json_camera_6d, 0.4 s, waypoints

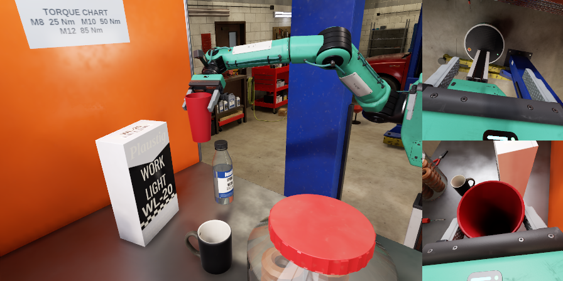R -42 -109 813, -31 84 -44, -90 -10 43, 82. L 604 -59 678, 7 93 37, -69 -22 69, 110. Camera 505, -7 -93 -37
{"right": {"position": [-0.042, -0.109, 0.813], "rotation": [-0.322, -0.529, -0.785, -0.896, -0.099, 0.434], "gripper": 0.082}, "left": {"position": [0.604, -0.059, 0.678], "rotation": [-0.715, 0.306, -0.628, -0.695, -0.218, 0.685], "gripper": 0.110}}

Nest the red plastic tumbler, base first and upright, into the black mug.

{"right": {"position": [-0.056, -0.134, 0.717], "rotation": [-0.340, -0.529, -0.778, -0.881, -0.112, 0.461], "gripper": 0.079}, "left": {"position": [0.604, -0.059, 0.678], "rotation": [-0.715, 0.305, -0.628, -0.695, -0.219, 0.685], "gripper": 0.110}}
